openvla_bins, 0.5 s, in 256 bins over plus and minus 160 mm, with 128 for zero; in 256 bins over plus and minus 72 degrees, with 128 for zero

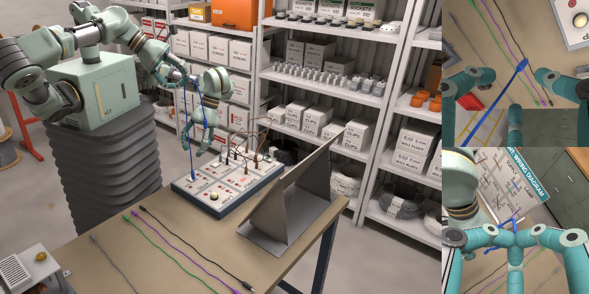R -98 -189 951, 77 58 28, -13 56 -82, 0, tips 0 -9 133, 6 4 134, -6 4 134. L -83 9 1109, -29 94 18, 61 4 79, 50, tips 0 33 147, 29 -17 147, -29 -17 147. Base. Camera 841, -1 -86 -50

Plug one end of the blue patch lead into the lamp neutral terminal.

128 128 128 128 128 128 0 128 128 128 128 128 128 128 128 128 128 128 128 128 128 128 90 128 128 128 128 128 128 128 128 128 128 128 128
